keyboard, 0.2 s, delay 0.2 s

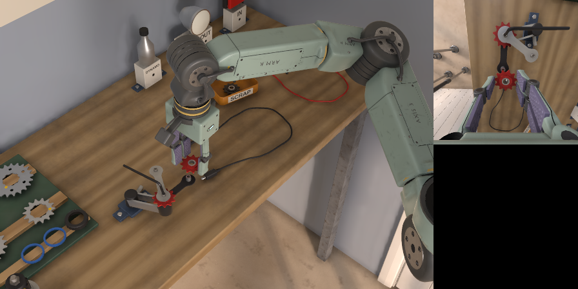R -49 828 749, -4 100 5, -77 -6 63, 42. Camera 940, 0 72 69, 100 0 0

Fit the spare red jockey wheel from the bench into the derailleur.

> a1 f1 s1 x10
